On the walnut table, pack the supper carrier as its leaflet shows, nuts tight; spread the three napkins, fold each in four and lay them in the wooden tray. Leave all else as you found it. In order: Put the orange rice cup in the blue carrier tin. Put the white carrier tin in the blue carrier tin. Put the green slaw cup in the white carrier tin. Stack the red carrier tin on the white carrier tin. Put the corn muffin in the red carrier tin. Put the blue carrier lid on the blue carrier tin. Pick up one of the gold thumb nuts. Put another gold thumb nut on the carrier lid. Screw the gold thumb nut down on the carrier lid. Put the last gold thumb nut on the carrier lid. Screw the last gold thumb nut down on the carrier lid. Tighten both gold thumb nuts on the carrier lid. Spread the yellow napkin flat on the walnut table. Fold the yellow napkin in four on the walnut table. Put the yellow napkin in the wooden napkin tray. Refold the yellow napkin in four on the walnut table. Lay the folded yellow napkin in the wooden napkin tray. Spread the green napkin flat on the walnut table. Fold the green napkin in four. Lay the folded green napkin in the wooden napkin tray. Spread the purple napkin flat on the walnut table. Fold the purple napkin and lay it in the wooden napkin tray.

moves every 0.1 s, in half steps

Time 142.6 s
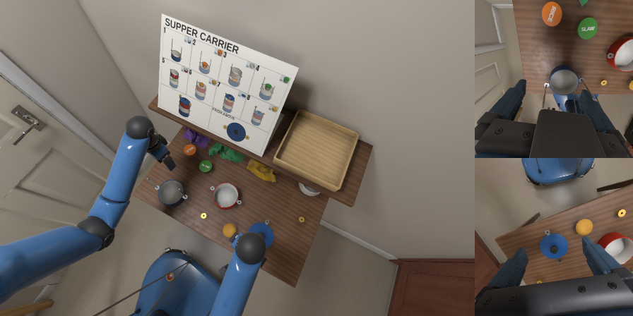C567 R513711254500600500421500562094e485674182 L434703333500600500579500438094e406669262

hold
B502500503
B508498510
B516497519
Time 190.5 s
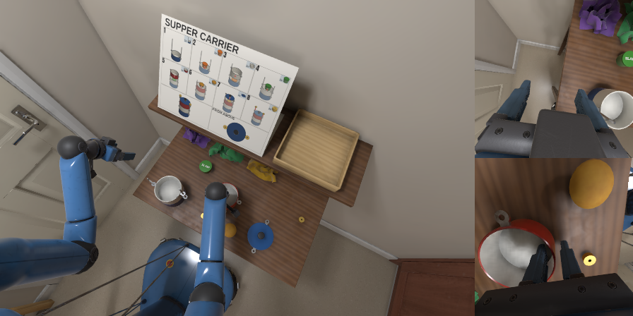C567 R487751299500600499455499411025e485681220 L392710344519591538589501454080e389684248

R500520500
R500512500
hold
hold
R500500500
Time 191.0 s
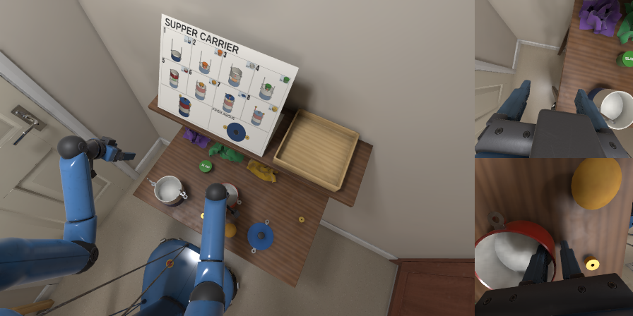C567 R487754299500600499455499411025e485681220 L392710344519591538589501454080e389684248

hold
L502500501
L508502502499500502500
L515506505496502503500
L527510508494504504500
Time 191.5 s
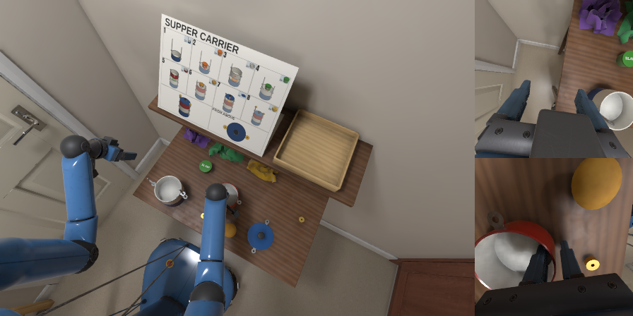C567 R487754299500600500455500411025e485681220 L394710345518591537589501454080e389684248

L541514512490506507500
L555520515488508507500
L562522518487508509500
L566524520486508511500
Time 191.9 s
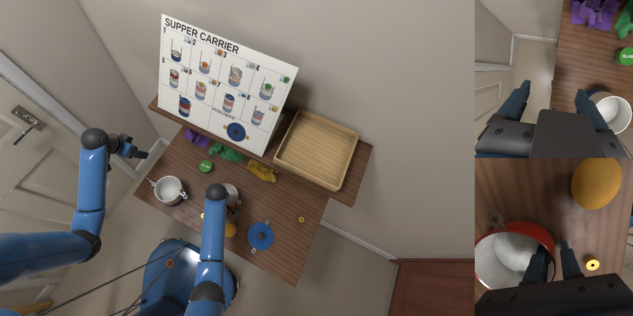C567 R487754299500600500455500411025e485681220 L405715348514595528586502449080e390684256

L568524519486510511500
L566526515487510509500
L562530509488510507500
L560534499490510507500
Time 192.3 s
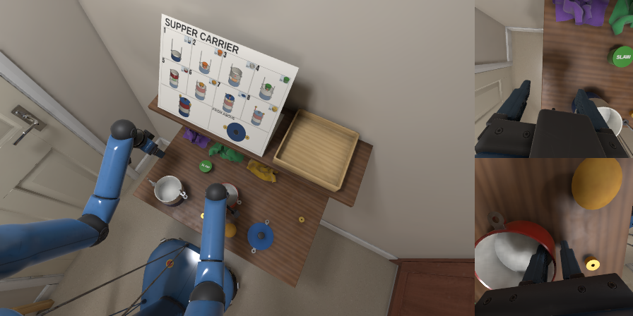C567 R487754299500600499455500411025e485681220 L419721352508598517582503443080e395682267

L558538490490510507500
L556542484491510505500
L556546480494510504500
L555546477494512504500
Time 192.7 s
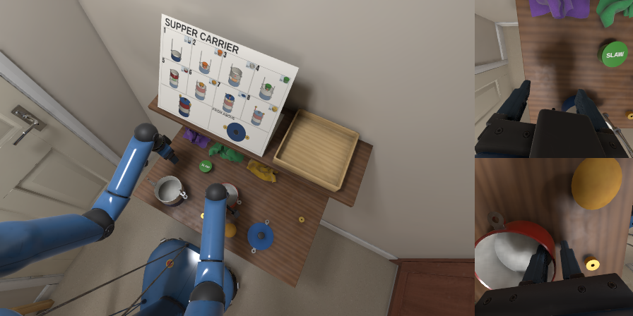C567 R487754299500600500455500411025e485681220 L431729349505599511578503437080e399681269

L555546477491512505500
L555548477491510505500
L555548477494510504500
L554546479494510504500
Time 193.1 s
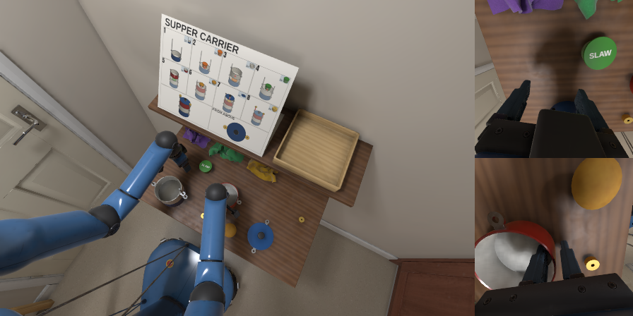C567 R487754299500600499455500411025e485681220 L444741344501600504571502430080e404679272

L552542478495508502500
L551540480497506501500
L551536484497504501500
L547528493
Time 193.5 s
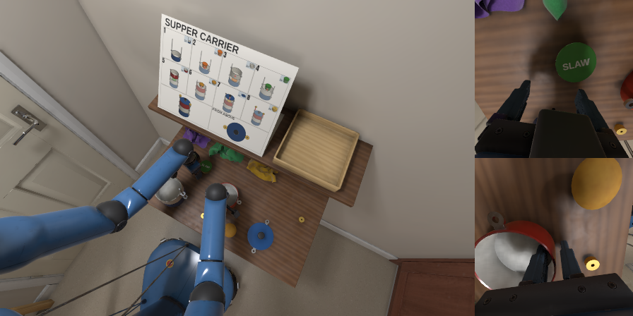C567 R487754299500600500455500411025e485681220 L456751339499600500568501427080e410677276

L542520504
L537512515
L533504524
L527500523
